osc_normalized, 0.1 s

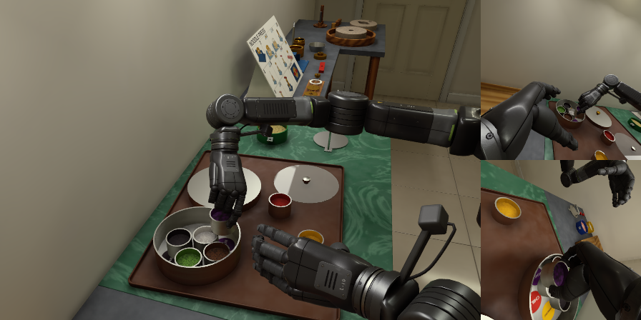R 634 -117 106, 24 9 -97, -36 93 0, 34, tips 15 13 124, 15 79 125, 6 45 63, -10 43 56, -22 42 51. L 501 122 260, 13 -86 -50, -97 0 -24, 96, tips 15 12 123, 21 -106 124, 4 -106 125, -13 -107 122, -28 -104 102. Camera 565 547 676, 4 -84 -54, -100 -5 -1

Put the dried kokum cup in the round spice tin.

[0.000, 0.000, 0.000, 0.000, 0.000, 0.000, 0.61, 0.000, 0.000, 0.000, 0.000, 0.000, 0.000, 0.000, 0.000, 0.000, 0.000, 0.000, 0.000, 0.000, 0.000, 0.000, 0.000, 0.000, 0.000, 0.000, 0.000, 0.000, -1.00, 0.000, 0.000, 0.000, 0.000, 0.000, 0.000, 0.000, 0.000, 0.000, 0.000, 0.000, 0.000, 0.000, 0.000, 0.000]
